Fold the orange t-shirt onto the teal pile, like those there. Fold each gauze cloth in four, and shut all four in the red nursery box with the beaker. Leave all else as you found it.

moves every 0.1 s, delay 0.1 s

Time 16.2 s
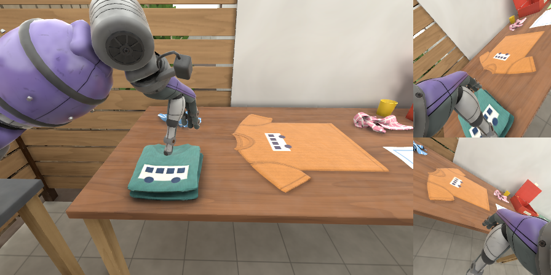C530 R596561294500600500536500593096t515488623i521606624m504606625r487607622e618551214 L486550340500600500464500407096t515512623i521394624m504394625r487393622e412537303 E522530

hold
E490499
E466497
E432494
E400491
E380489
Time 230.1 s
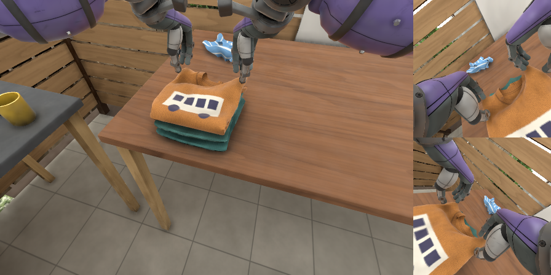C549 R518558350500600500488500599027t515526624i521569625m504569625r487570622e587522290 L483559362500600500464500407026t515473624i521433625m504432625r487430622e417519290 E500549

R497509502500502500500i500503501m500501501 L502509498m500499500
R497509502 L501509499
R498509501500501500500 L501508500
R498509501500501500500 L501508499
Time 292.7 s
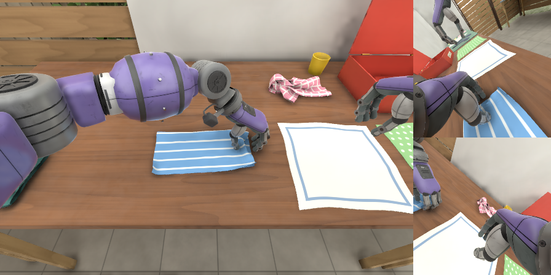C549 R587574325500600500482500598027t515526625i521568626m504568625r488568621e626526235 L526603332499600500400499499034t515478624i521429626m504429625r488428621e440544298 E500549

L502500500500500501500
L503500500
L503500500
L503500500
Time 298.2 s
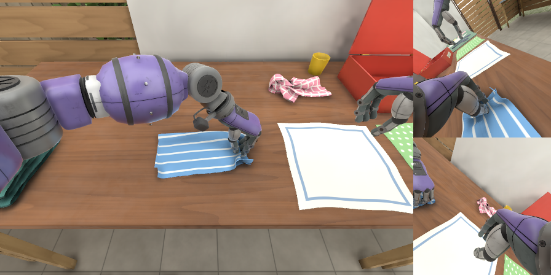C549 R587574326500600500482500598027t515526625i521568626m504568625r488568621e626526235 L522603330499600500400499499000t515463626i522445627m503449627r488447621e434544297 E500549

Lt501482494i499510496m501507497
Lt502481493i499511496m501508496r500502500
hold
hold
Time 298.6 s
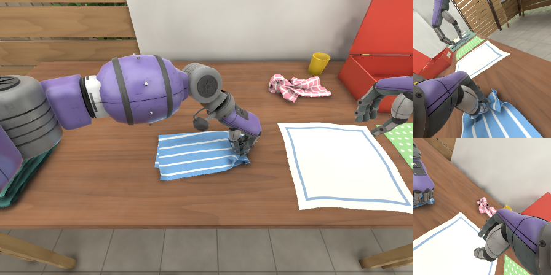C549 R587574326500600500482500598027t515526625i521568626m504568625r488568621e626526235 L522603330499600500400499499000t515461625i521447626m504449627r488453622e434544297 E500549

Lt502482494
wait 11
L499500500500500500500
L498496500500500499500
L498489500500500498500e494493500
L497484500500500498500
L496483501500500498500
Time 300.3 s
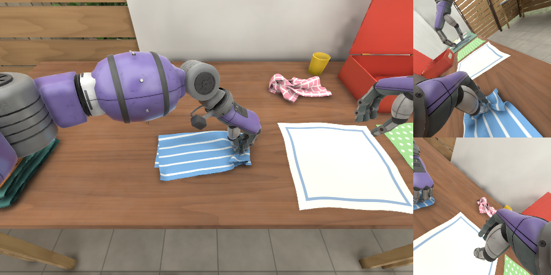C549 R587574325500600500482501598027t515526625i521568626m504568625r488568621e626526235 L521601330501600500400501499000t515461625i521447626m504449627r488453622e433543296 E500549

L495484500499500497500
L494484500500500496500
L492485500500500496500
L490486500500500497500
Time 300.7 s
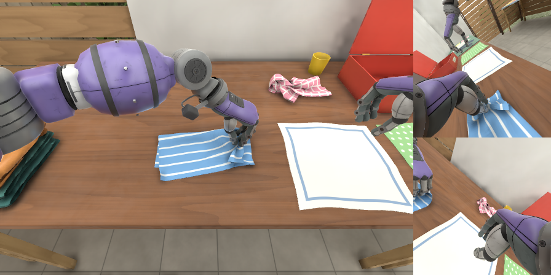C549 R587574325500600500482500598027t515526625i521568626m504568625r488568621e626526235 L519594330505600500400505499000t515461626i521447626m504449627r488453622e429541296 E500549

L488487500500500497500
L487487500500500496500
L486489500499500496500
L487491500499500496500
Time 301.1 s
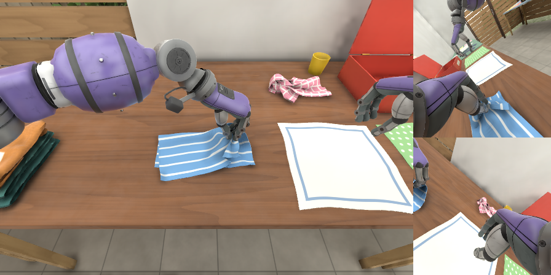C549 R587574325500600500482500598027t515526625i521568626m504568625r488568621e626526235 L514588330511599501401511499000t515461626i521447626m504449627r488453622e423540294 E500549

L491494500
L495497500500500499500
hold
hold
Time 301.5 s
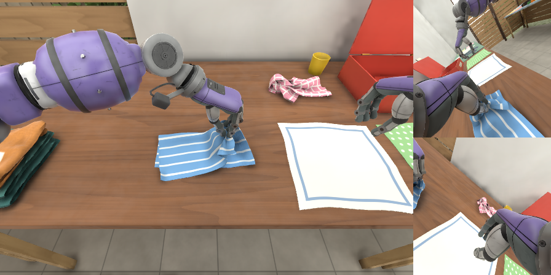C549 R587574325500600500482500598027t515526625i521568626m504568625r488568621e626526235 L511586330514599500401514499000t515461626i521447626m504449627r488453622e419541292 E500549

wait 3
L502502501
L505504501500500502500
L508507501500500503500e510496505
L510509502500500504500
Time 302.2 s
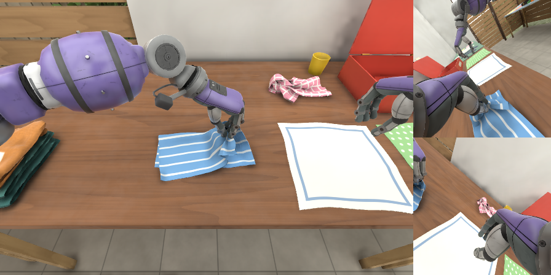C549 R587574325500600500482500598027t515526625i521568626m504568625r488568621e626526235 L512586330513599500401513499000t515461626i521447626m504449627r488453622e420541292 E500549

L509510502500500504500
L508511501500500504500
L506511502501500503500
L505511502501500503500
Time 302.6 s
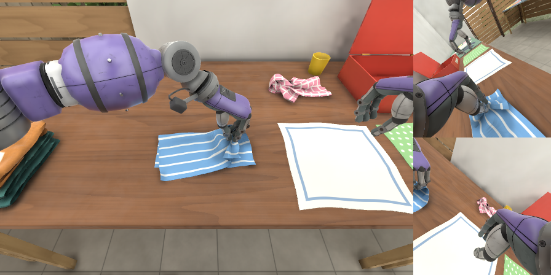C549 R587574325500600500482500598027t515526625i521568626m504568625r488568621e626526235 L516591330507600500400507499000t515461626i521447626m504449627r488453622e425540295 E500549

L504512502500500503500
L503512501
L501512501500500502500
L499512502500500502500
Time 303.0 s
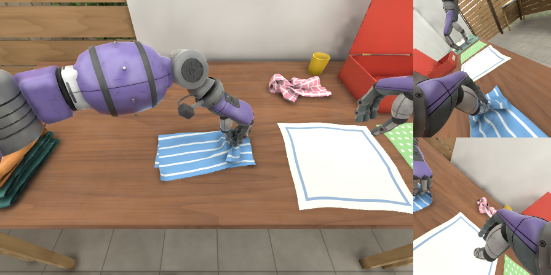C549 R587574325500600500482500598027t515526625i521568626m504568625r488568621e626526235 L517596331503600500400503499000t515461626i521447626m504449627r488453622e429542295 E500549

L498512501500500502500
L498513501
L498510502500500501500
L498508502
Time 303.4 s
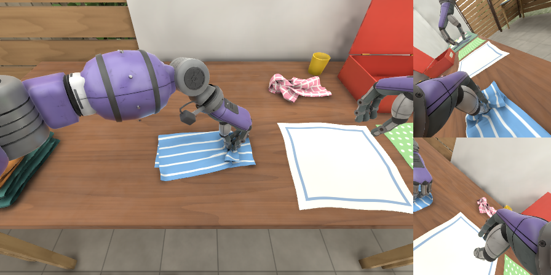C549 R587574325500600500482500598027t515526625i521568626m504568625r488568621e626526235 L516601332501600500400501499000t515461625i521447626m504449627r488453622e430544295 E500549

L498505501500500501500
hold
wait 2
L501500500t501485495i499507497m500505497r500498500
L502500500t501498498i500497500m500495499r499488501
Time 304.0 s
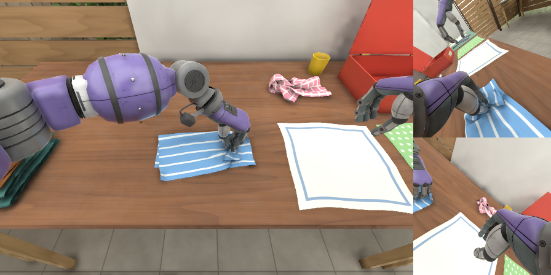C549 R587574325500600500482500598027t515526625i521568626m504568625r488568621e626526235 L516602332500600500400500499000t515461625i521447626m504449627r488453622e430545295 E500549

L503501500t500512499i500485500m500483499r499479501
L503501500t500518499i500482500m501480499r500477500e503496502
L503501500t500518500i500484499m501483499e503496502
L503500500500500501500t500510500m500492499e503497501
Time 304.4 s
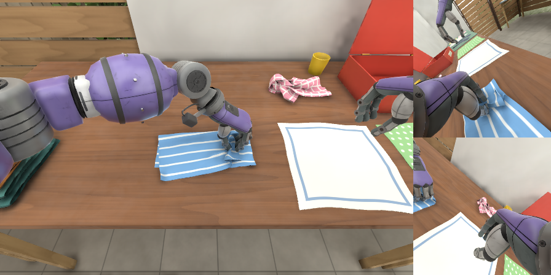C549 R587574325500600500482500598027t515526625i521568626m504568625r488568621e626526235 L517603332500600500400500499010t515465624i521439626m504439626r487438623e431544296 E500549

L503500499
L503500500
L503501500
L503501500
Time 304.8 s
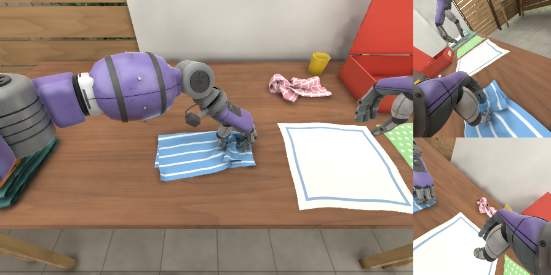C549 R587574325500600500482500598027t515526625i521568626m504568625r488568621e626526235 L518603332499600500400499499036t515479624i521427625m504428625r487427622e433544296 E500549

L503500500
L503500500
L503500500
L503501500500500501500
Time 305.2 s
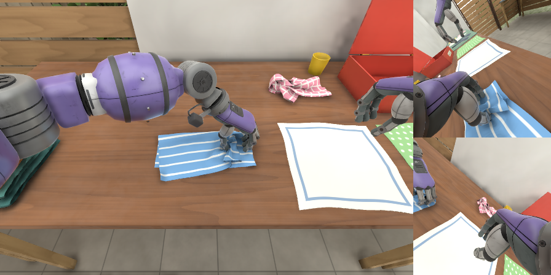C549 R587574325500600500482500598027t515526625i521568626m504568625r488568621e626526235 L519603332499600500400499499037t515479624i521427625m504428625r487427622e434544296 E500549

hold
L501500500
Lt500499500
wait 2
L500498500
L500496500500500499500
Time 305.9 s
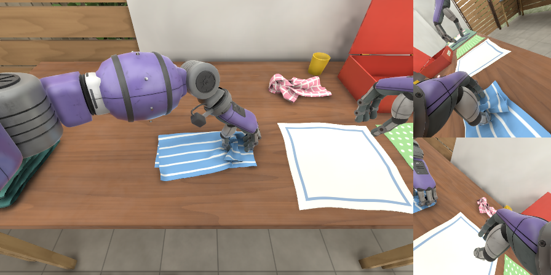C549 R587574325500600500482500598027t515526625i521568626m504568625r488568621e626526235 L520603332498600500400498499036t515479624i521427625m504428625r487427622e435544297 E500549

L500493500
L501491499500500499500
L501489499
L501489499500500499500
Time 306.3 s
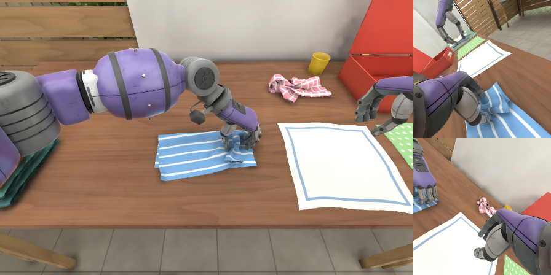C549 R587574325500600500482500598027t515526625i521568626m504568625r488568621e626526235 L520600332499600500400499499036t515479624i521427625m504428625r487427622e434543297 E500549

L501489498
L501489498
L501490498
L500490497
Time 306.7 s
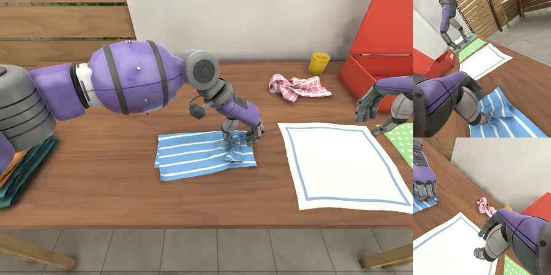C549 R587574325500600500482500598027t515526625i521568626m504568625r488568621e626526235 L521596331500600500400500499036t515478624i521427625m504428625r487427622e433541297 E500549

L500493497
L500495498
L500497499
hold
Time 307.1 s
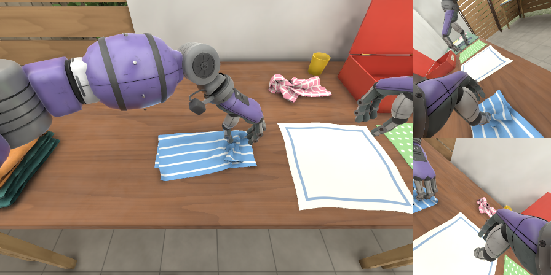C549 R587574325500600500482500598027t515526625i521568626m504568625r488568621e626526235 L521593330500600500400500499036t515478624i521427625m504428625r487427622e433539297 E500549

hold
hold
R495501500 L496499499500497500500t500495500i500504500m500504500r500505500
R489503499 L491498497500494500500
R480504499 L483496495500490500500m500504500e479490495
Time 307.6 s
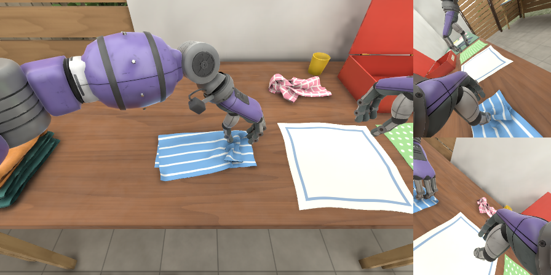C549 R587574325500600500482500598027t515526625i521568626m504568625r488568621e626526235 L520592330500600500400500498035t515478624i521428625m504428625r487428622e432539297 E500549

R474505499 L479495494500488500500i500500501m501500500e475489493
R472506499 L477495493500486500500t500494499i500502500m500501500e473489491
R471507499499499500500 L477496493500486500500t500499500i500499500m500499500e474491490
R472507499 L479496493500486500500t500501500i500502500m500502500e477492490
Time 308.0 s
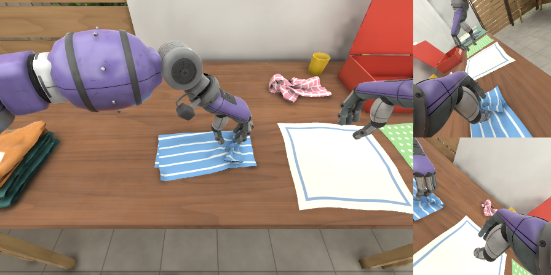C549 R577576325500600500482500598027t515526625i521568626m504568625r488568621e625525240 L512591328500600500402500481027t515473624i521431626m504431625r488432622e422535294 E500549

R472507499499500500500 L479497493500485500500e477492489
R474507499 L480498493500486500500
R473508500499500500500 L479498493500486500500
R474508500 L480499493499486500500
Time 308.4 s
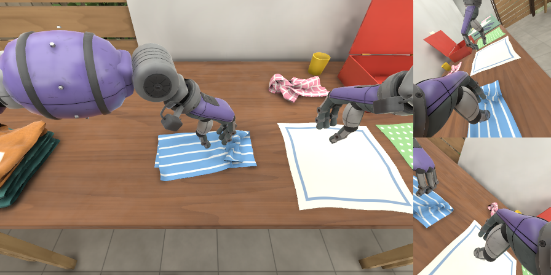C549 R566579324501600498482502598027t515526625i521568626m504568625r488568621e623522247 L504589325500600501408500461026t515474624i521432626m504433625r487432622e412532289 E500549

R474507499 L481499493499485500500
R475507499499500500500 L482500493500485500500
R474508499 L483500493500485500500
R475508499 L483500493500486500500
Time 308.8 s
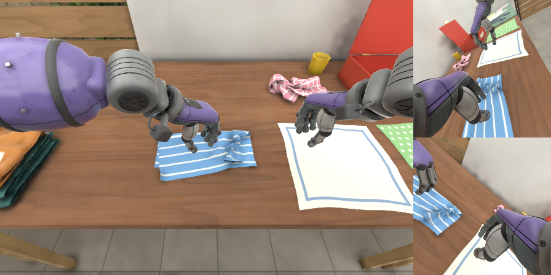C549 R555582324501600497481503598027t515526625i521568626m504568625r488568621e619521256 L495589322500600500418500443026t515474624i521433626m504433625r487432622e405531284 E500549

R475508499 L483501493500485500500
R474508499499500500500 L483502492500484501500e489499491
R472509499e482496526 L483503492499482501500
R471509500499500500500 L483504492499482500500
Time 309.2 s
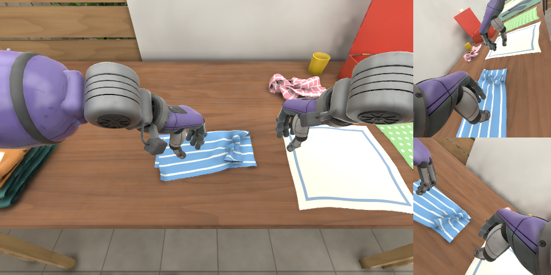C549 R544585323501600496482504598027t515526625i521568626m504568625r488568621e614521266 L488589319500600501433500426026t515474624i521433626m504433625r487432622e400532280 E500549

R471510500499500500500 L483506491500481500500
R471510499 L483506491500481500500
R474509499499500500500 L484507492500482500500
R475509499 L486507493500484500500
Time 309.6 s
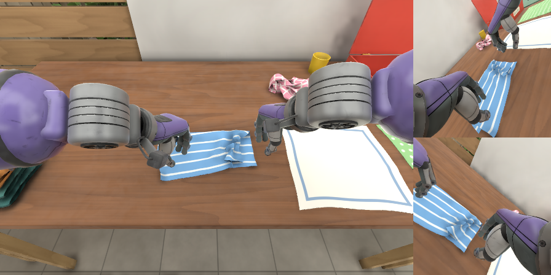C549 R532589323501600494482506598027t515526625i521568626m504568625r488568621e606520276 L481591315500600500455500411026t515474624i521433626m504433625r487432622e396534276 E500549

R478509499 L488508493500486500500
R482510499499500500500 L490508494500488500500
R486509500 L492508495500490501500
R491508500 L495507498500494501500
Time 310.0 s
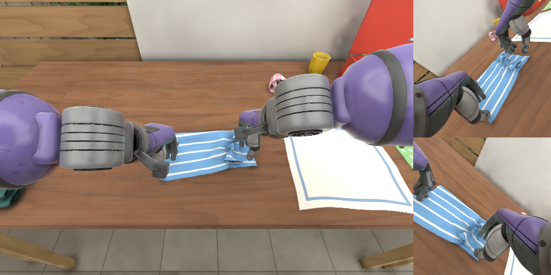C549 R523593322501600493482507598027t515526625i521568626m504568625r488568621e598522284 L476594312500600500475500403026t515474624i521433626m504433625r487432622e395538274 E500549

R495508500 L497507499
R497508500 L498507500500499500500e501499500
R499508500 L499507500
R499508500 L500507500
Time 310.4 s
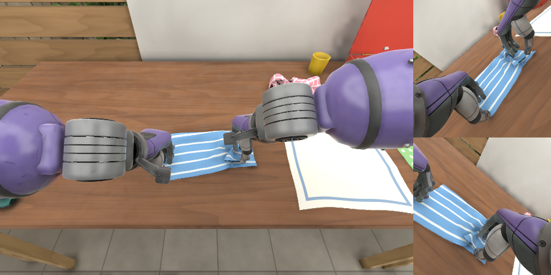C549 R520596322501600493482507598027t515526625i521568626m504568625r488568621e595524286 L474597311500600500480500402026t515474624i521433626m504433625r487432622e395539274 E500549

R499508500 L500507499
R499507500 L500507500
R500507500 L500508500
R500506500 L500508500
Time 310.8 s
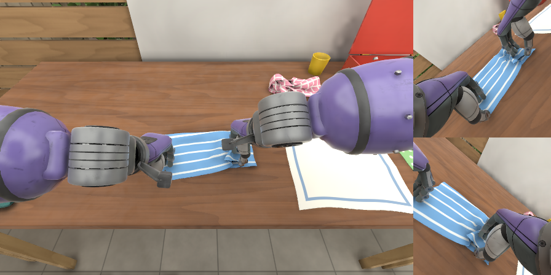C549 R520600322501600493482507598027t515526625i521568626m504568625r488568621e595526287 L474600311500600500480500402026t515474624i521433626m504433625r487432622e395540274 E500549

R499506500e497500502 L500508500
R499505500 L500506500
R500503500 L500504500
L500502500
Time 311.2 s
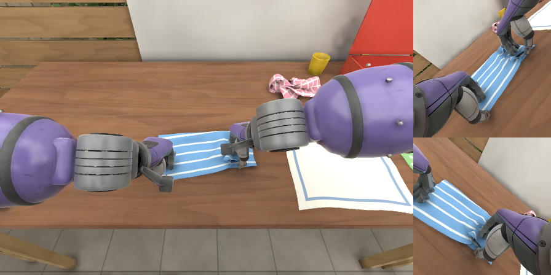C549 R519603322501600493481507598027t515526625i521567626m504568625r488568621e594527287 L474603311500600500480500402026t515474624i521433626m504433625r487432622e395542274 E500549

hold
R500501500 L500502500499500500500m500499501
Ri500500499
hold
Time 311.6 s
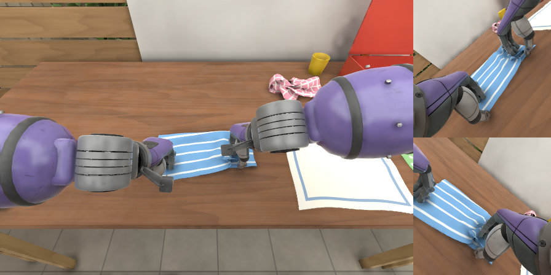C549 R520603322501600493481507598027t515526625i521567626m504568625r488568621e594527287 L474603312500600500480500402025t515474624i521433625m504433625r487432622e395542274 E500549

hold
R500501499501500500500t500502500m500499500r500499500 Lt500499500i500501500m500501500r500502500
R500501498t500506500i500497501m500495500r500495500 Lt500495500i500505500m500505500r500505500
R501501498501500500500 Lr500505500
R501501497501500500500t500505500i500496500m500495500r500495500 Lt500495500i500505500m500505500r500506500
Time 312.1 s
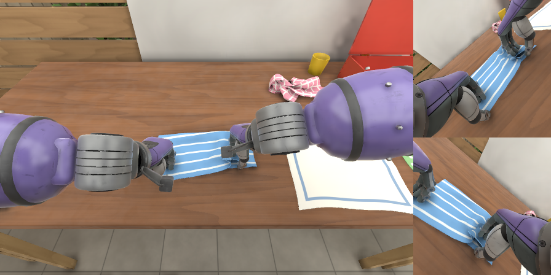C549 R520603322501600494482506598026t515527625i521567625m504567625r488568621e594527287 L474603312500600500480500402025t515473624i521433625m504434625r488433622e395542274 E500549

R501501497501500500500t500505500i500494500m500495500r500495500 Lt500496500i500506500m500505500r500506500
R500502497501500500500t500505500i500494500m500495500r500495500 Lt500496500m500505500r500506500
R500502497501500500500t500505500i500495500m500495500r500495500 Lt500496500i500506500m500505500r500506500
R500502497501500500500t500505500i500494500m500495500r500495500 Lt500495500i500506500m500505500r500506500
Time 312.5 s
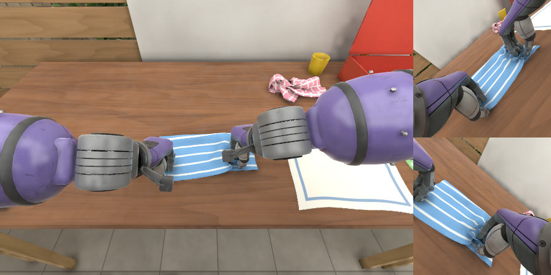C549 R520603321501600496482504598013t515533625i521562626m504561625r488561622e595528287 L474603312500600501480501402013t515467624i521439626m504440625r487440622e395542274 E500549

R501502497501500500500t500505500i500494500m500495500r500495500 Lt500495500i500506500m500505500r500506500
R501502497501500500500t500505500i500494500m500495500r500495500 Lt500495500i500507500m500505500r500506500
Rt500506499i500493499m500494499r500495500 Lt500495500i500507499m500505500r500506500
Rt500508499i500492498m500494499r500495500 Lt500495500i500507498m500505500
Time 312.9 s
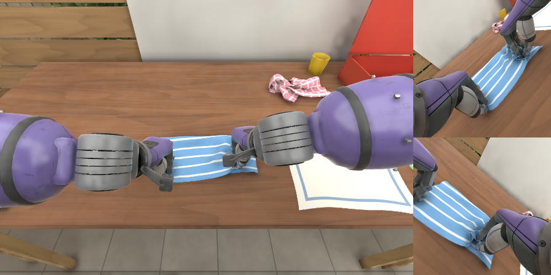C549 R520603320501600498482502598002t515538625i521556626m504555626r488554622e595529286 L474603312500600500480500402000t515462625i521446626m504447626r487449622e395542274 E500549

R500502500500500500500i500492498m500494499r500495500 Lt500493499m500506499
Rt500503499i500497499m500496499r500496500 Lt500492499
Rt500509497i499494498 Li500501500m500501499
Rt501515495i499491497m501495498 Lt501491497i499502499m500503498
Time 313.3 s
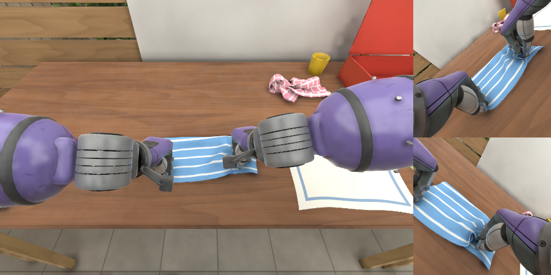C549 R520603320501600499482501598000t515539626i521553626m504552626r488548622e595529286 L474603312500600500480500402000t515461626i521451625m504450626r487453622e395542274 E500549

Rt501519493i499489496m501495497 Lt501486495i499507498m500505498
Lt501484493i499509496m501506497
Rm500495497 Li499508497
hold
Rt501518494
hold
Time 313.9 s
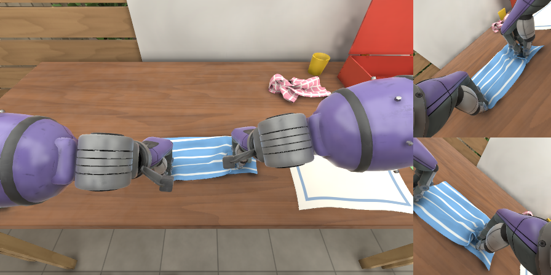C549 R520603320501600499482502598000t515539626i521553626m504552626r488547622e595529286 L474603312500600500480500402000t515459625i521451625m504450625r487453622e396542274 E500549

R501499500 L499499500
R501496501 L499495501
R502490502 L499490504t501485495
R502485503 L498485506
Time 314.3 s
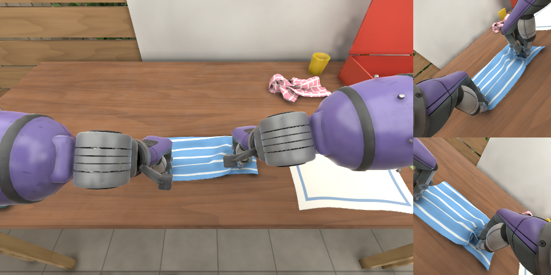C549 R520603320501600498482502598000t515539626i521553626m504551626r488547622e595528286 L474603312500600500480500402000t515459625i521451625m504450626r487453622e395542274 E500549

R502484503 L498484507
R502485504 L498484509
R503486505 L497486510
R503486506 L497486510
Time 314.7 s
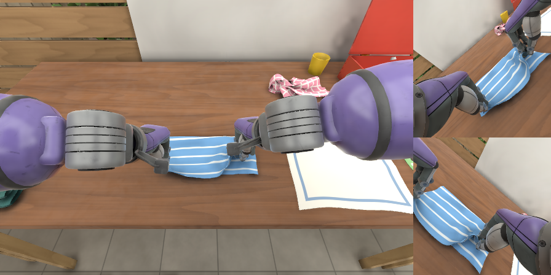C549 R521597321501600498482502598000t515540625i521553626m504551626r488547622e597525285 L473597314500600500480500402000t515459625i521451625m504450626r487453622e395538274 E500549

R503487507 L497487511
R504488507 L497488512499499500500
R504489508499500500500 L497488513
R504489510 L497488514499499500500e502490503
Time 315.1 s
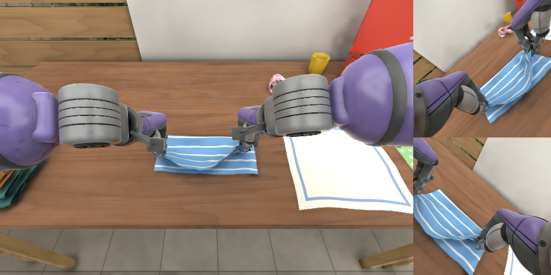C549 R523590324501600498482502598000t515540625i521553626m504551626r488547622e598522283 L472590320500600499481499402000t515459625i521451625m504450626r487453622e394535274 E500549

R505489511 L496489515499499501500
R505490510499500500500 L496491515498498501500
R505492508 L496492513
R503494507e499492499 L497495510
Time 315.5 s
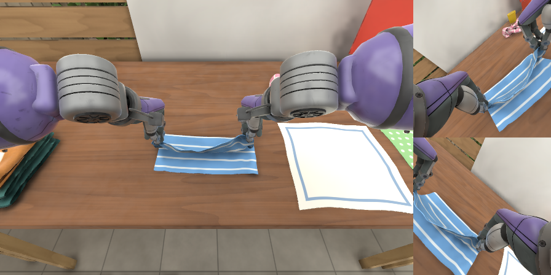C549 R524586328501600497481504598000t515540625i521553626m504551626r488547622e599519282 L470586326499600497483497401000t515459625i521451625m504450626r487453622e395532275 E500549

R502497504e498494500 L498497506
Re500500500
hold
hold
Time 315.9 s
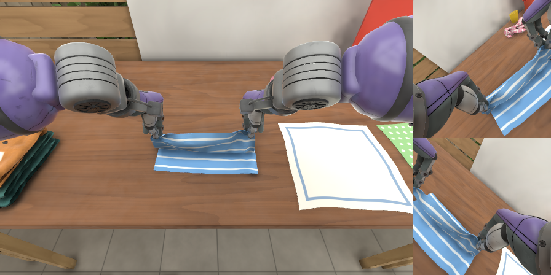C549 R525585330501600496482504598000t515540625i521553626m504551626r488547622e599517282 L469585328499600497483497401000t515459625i521450625m504450626r487453622e395531276 E500549

hold
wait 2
R500497504 L500497503499499500500
R500494508499501500500 L500494508
R501490514 L499490514499499500500
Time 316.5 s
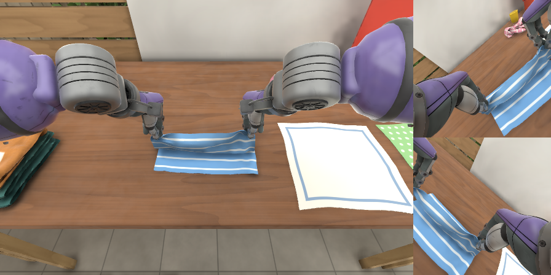C549 R525585330501600496482504598000t515540625i521553626m504551626r488547622e599518282 L469584328499600496484496401000t515459625i521450625m504450626r487453622e396531276 E500549

R502488518499502500500 L499488519499498500500
R501488520 L499488521
R501490520499501499500 L499490521499499500500
R501492521499501499500 L499492522499499500500e509493508
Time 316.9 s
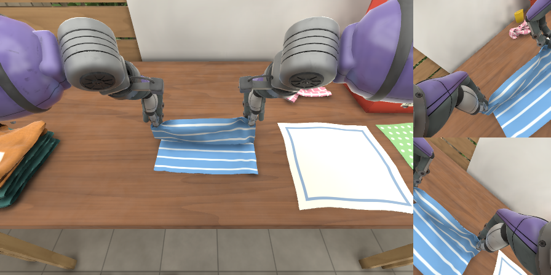C549 R526580337501600495484505599000t515540625i521553626m504551626r488547622e597516283 L469580335499600495486495401000t515459625i521450625m504450626r487453622e398529278 E500549

R501494521499501500500 L499495522
R501497520 L499497521499499501500
R501499520499500500500 L499499521
R500501522e488498508 L500500522
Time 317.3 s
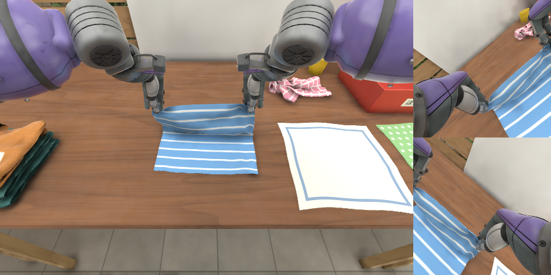C549 R526578345501600493485507599000t515540625i521553626m504551626r488547622e594515286 L468578344499600493487493401000t515458625i521450625m504450626r487453622e402527282 E500549

R500502522 L500502523500500500500
R500503522500500500500 L500504523
R500505521 L500505522499500500500
R500505518 L500505518
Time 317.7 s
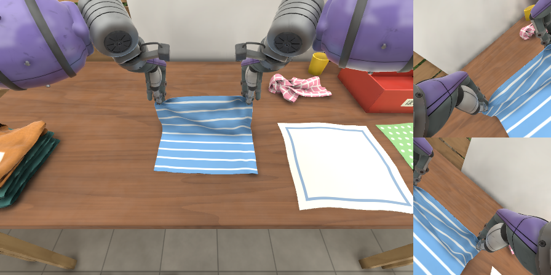C549 R526578354501600492485508598000t515540625i521553626m504551626r488547622e589515289 L468578353499600492487492401000t515458625i521450625m504450626r487453622e406528285 E500549

R500504512500500500500 L500504512
R500502505 L500502506
hold
L500500500
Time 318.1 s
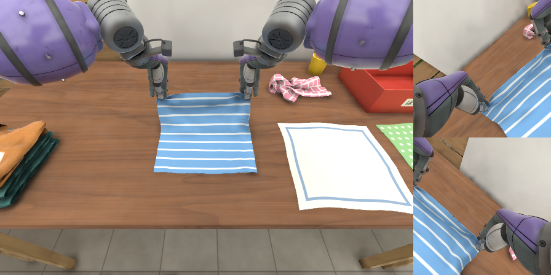C549 R526580360501600492485508598000t515540625i521553626m504551626r488547622e586517291 L468580359499600491487491401000t515458625i521450625m504450626r487453622e410529288 E500549

R500500500
hold
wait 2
R500498496500501500500 L500498496501500500500
R501495491502501500500 L500495490502500500500
